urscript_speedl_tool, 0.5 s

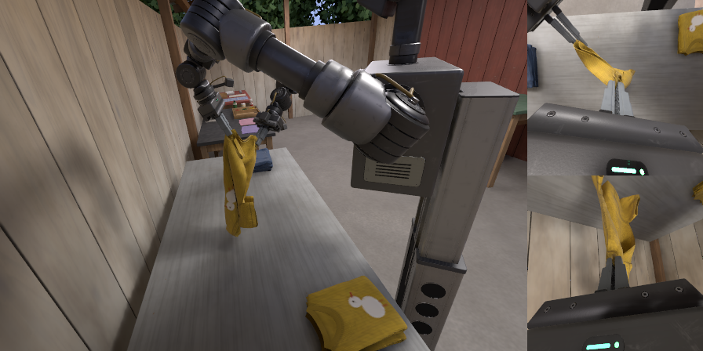R -54 315 916, -52 64 -57, 78 9 -62, 3. L -140 231 812, 37 92 11, -7 15 -99, 4. Base. Camera 680, -4 45 89, 100 9 0

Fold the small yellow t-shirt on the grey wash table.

speedl(in_tool([-0.039, -0.029, -0.110, 0.03, 0.31, -0.08]), a=5) # right
rq_move(254) # right
speedl(in_tool([-0.004, 0.008, 0.002, 0.00, 0.00, 0.00]), a=5) # left
rq_move(209) # left
set_base([0.000, 0.000, 0.000])
